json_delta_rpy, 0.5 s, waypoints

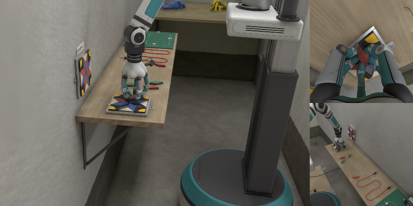R 516 339 36, 1 -1 -100, 1 100 -1, 32, tips 0 -23 146, 25 -7 146, 16 21 147, -14 19 146, -15 -5 146. Base. Camera 238 1623 645, 13 -89 -44, -99 -16 4

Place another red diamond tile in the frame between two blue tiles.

{"arm": {"position": {"x": 0.0, "y": 0.0, "z": -1.6}, "rotation": {"roll": 0.0, "pitch": 0.0, "yaw": 0.1}, "grip": 0.22, "thumb": {"thumb_x": 0.0, "thumb_y": -2.0, "thumb_z": 0.0}, "index": {"index_x": 1.4, "index_y": -1.0, "index_z": 0.1}, "middle": {"middle_x": 1.0, "middle_y": 1.0, "middle_z": 0.0}, "ring": {"ring_x": -1.0, "ring_y": 1.0, "ring_z": 0.0}, "little": {"little_x": -1.0, "little_y": 0.0, "little_z": 0.0}}}
